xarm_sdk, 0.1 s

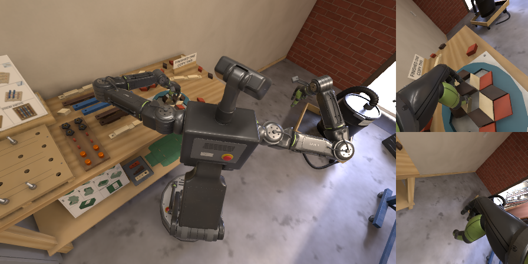R 330 -433 280, 0 1 -100, 96 -27 0, 29, tips 15 16 124, 15 77 126, 7 43 74, -10 40 66, -22 39 59. L 451 233 72, 1 0 -100, -72 69 -1, 17, tips 15 -25 124, 16 -69 125, 6 -45 63, -10 -43 56, -22 -42 51. Base. Camera -446 132 889, 61 -7 -79, 6 -99 14
right.set_servo_cartesian([330.5, -432.6, 279.5, 180.0, -0.5, 74.1])
right.set_gripper_position(256)
right.move_thumb(14.7, 16.4, 124.3)
right.move_index(14.8, 77.3, 125.7)
right.move_middle(6.6, 43.4, 73.9)
right.move_ring(-10.1, 39.9, 65.6)
right.move_little(-21.7, 39.1, 59.3)
left.set_servo_cartesian([451.0, 232.6, 72.2, -179.5, 0.3, -133.6])
left.set_gripper_position(149)
left.move_thumb(15.1, -25.0, 124.0)
left.move_index(15.6, -69.0, 125.3)
left.move_middle(6.4, -44.6, 62.6)
left.move_ring(-9.8, -42.9, 56.0)
left.move_little(-22.0, -42.0, 51.0)
base.move(0.0, 0.0, 0.0)

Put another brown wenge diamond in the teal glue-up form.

right.set_servo_cartesian([330.5, -432.7, 279.5, 180.0, -0.5, 74.1])
right.set_gripper_position(254)
right.move_thumb(14.8, 16.7, 124.3)
right.move_index(14.8, 77.5, 125.7)
right.move_middle(6.6, 43.4, 74.0)
right.move_ring(-10.1, 40.0, 65.2)
right.move_little(-21.2, 39.0, 58.6)
left.set_servo_cartesian([453.0, 232.7, 66.4, -179.5, 0.3, -133.4])
left.set_gripper_position(17)
left.move_thumb(16.1, -37.7, 121.2)
left.move_index(17.0, -56.5, 122.4)
left.move_middle(6.4, -44.6, 62.5)
left.move_ring(-9.9, -43.1, 55.8)
left.move_little(-21.4, -41.3, 50.9)
